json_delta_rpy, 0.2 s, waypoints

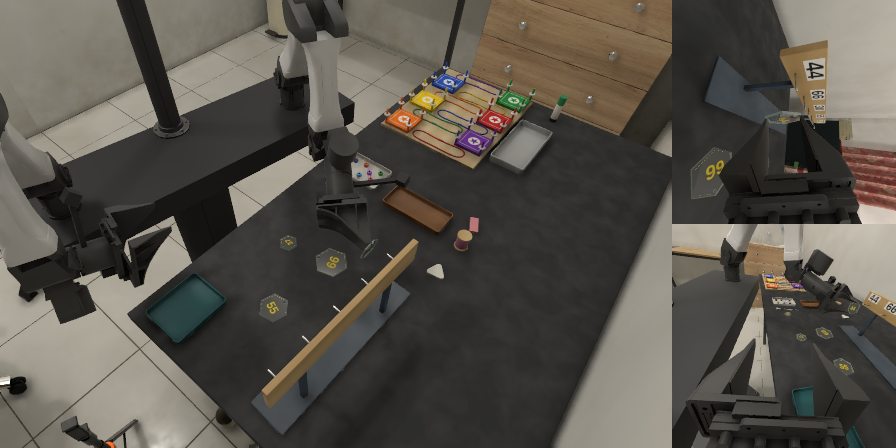R 276 -176 924, 6 97 -22, 100 -5 4, 75. L 545 117 877, 78 -56 -30, 20 -23 95, 43. Camera 891 -282 1547, -48 43 -76, 65 76 2

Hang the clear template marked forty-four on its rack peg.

{"right": {"position": {"x": 0.1, "y": 0.0, "z": 0.0}}, "left": {"position": {"x": 10.2, "y": 1.2, "z": 0.7}, "rotation": {"roll": -0.1, "pitch": -0.4, "yaw": -0.1}, "grip": 0.44}}
